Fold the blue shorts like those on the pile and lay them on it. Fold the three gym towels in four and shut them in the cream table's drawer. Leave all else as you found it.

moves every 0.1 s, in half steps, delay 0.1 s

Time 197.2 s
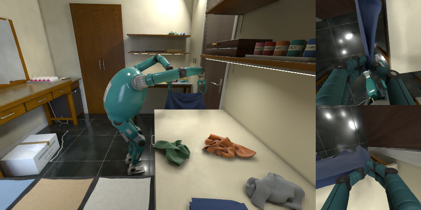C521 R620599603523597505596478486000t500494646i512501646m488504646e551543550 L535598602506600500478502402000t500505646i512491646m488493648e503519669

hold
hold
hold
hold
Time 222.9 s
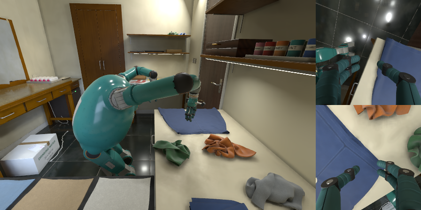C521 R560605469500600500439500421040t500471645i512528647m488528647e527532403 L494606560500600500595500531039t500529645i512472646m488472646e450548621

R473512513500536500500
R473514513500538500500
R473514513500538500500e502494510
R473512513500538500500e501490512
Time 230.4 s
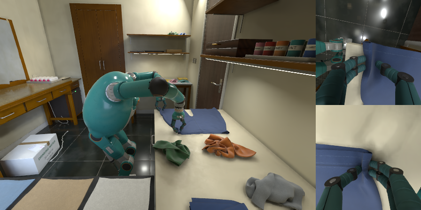C521 R539631474501600500403501476014t500477645i512509647m488507647e502540416 L511631568501600500599499515020t500525645i512487646m488487646e495563640

Ri500494500m500495500 Li500505500m500505500
Ri500494500m500496500 Li500505500m500505500
Ri500494500 Li500505500m500505500
Rt500512497i500492496m500492496 Li500505500m500505500
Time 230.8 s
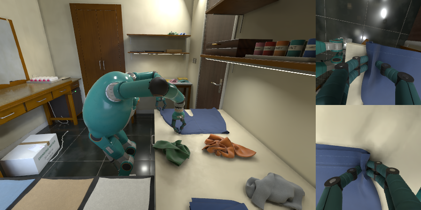C521 R539631474501600500403501476009t500477645i512504647m488502647e502540416 L511631568501600500599499515015t500525645i512493647m488492647e495563640

Rt500523491i500485491m500484491 Li500505500m500505500
Rt500531485i500480486m500478486 Li500505500m500506500
R498504498i500482489m500480488 Lt500490498i500508496m500508496
Rt500526487 Lt500478492i500516491m500516491
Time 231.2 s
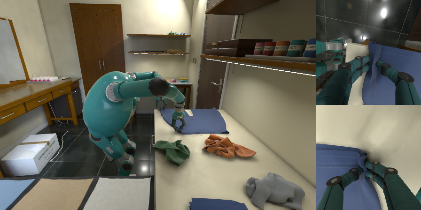C521 R539631474501600500403501476000t500483644i512498644m488498645e502540417 L511631568501600500599499515012t500526645i512497647m488497647e495562640

Lt500469486i500522486m500521486
Lt500474488m500518490
Li500518490m500517490
hold
hold
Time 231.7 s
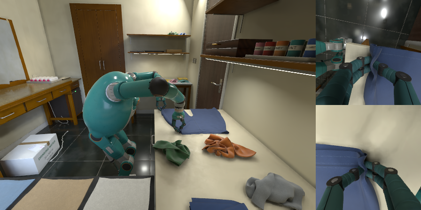C521 R539631474501600500403501476000t500483644i512498644m488498645e502540417 L511631568501600500599499515000t500518643i512502644m488502644e495563640

R494492498 L494492502
R490480498 L490480500m500518490
R488472498 L488472500
R488472500 L488470500
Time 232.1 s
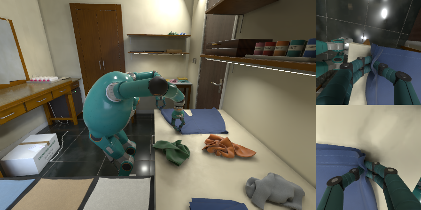C521 R538628473500600500403500476000t500483644i512498644m488498645e501539416 L510628568500600500599500515000t500518643i512502645m488502644e495562640

R488472500 L488470500e496476506
R488472500 L488472500t500476489i500518489
R488470500 L488472500
R490472500 L490474500m500518489
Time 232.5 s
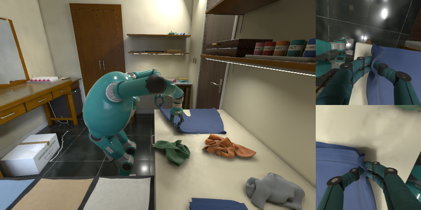C521 R535622473500600500403500476000t500483644i512498644m488498645e499537414 L508622568500600500599500515000t500518643i512502645m488502645e494557641

R494484500 L494484502
hold
L500500500
hold
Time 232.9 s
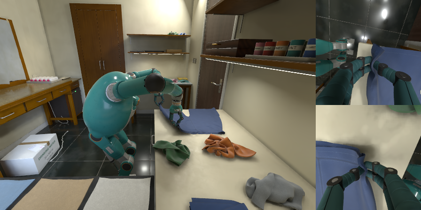C521 R534619473500600500403500476000t500483644i512498644m488498645e497535413 L506619568500600500599500515000t500518643i512502645m488502645e493555641

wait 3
B497500500
B488500500
B473500500
B459500500
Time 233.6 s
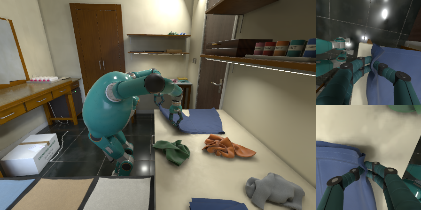C521 R533619473500600500403500476000t500483644i512498644m488498645e495535413 L505619568500600500599500515000t500518643i512502645m488502645e491555641

B449500500
B443500500
B441500500
B443500500
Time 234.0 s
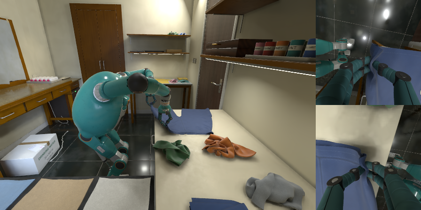C521 R511619473500600500403500476000t500483644i512498644m488498645e475535413 L484619567500600500599500515000t500518643i512502645m488502645e471555641

B450500500
B460500500
B473500500
B488500500
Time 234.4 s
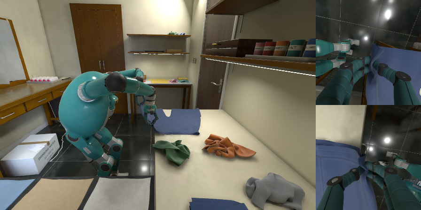C521 R488619472500600500403500476000t500484644i512498644m488498645e452535412 L461619567500600500599500515000t500518643i512502645m488502645e448555640

hold
hold
hold
R496498500
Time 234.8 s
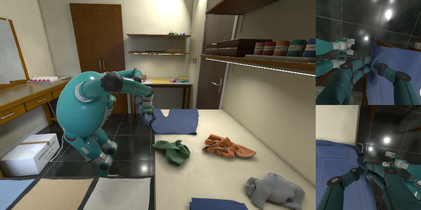C521 R486619472500600500403500476000t500484644i512498644m488498645e449535412 L458619567500600500599500515000t500518643i512502645m488502645e445555640

hold
hold
hold
hold
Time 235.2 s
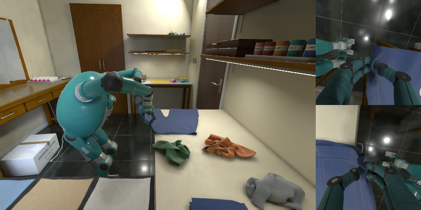C521 R486619472500600500403500476000t500484644i512498644m488498645e449535412 L458619567500600500599500515000t500518643i512502645m488502645e445555640

R502494500500502500500 L514482500
R506488500500504500500 L530464501500502500500
R510486500500504500500 L536456499
R508488500500504500500 L536456499500504500500
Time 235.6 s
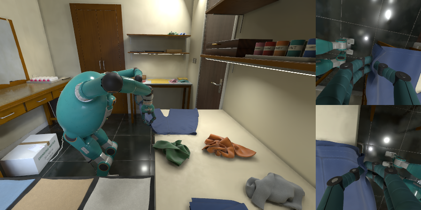C521 R486618472500600500403500477000t500484644i512498644m488498645e449535412 L461615567500600500599500515000t500518643i512502645m488502645e445554640

R508488500500506500500 L534458501
R508486498500506500500 L534458501500502500500
R508486498500504500500 L534458499500502500500
R508486498500504500500 L536458499
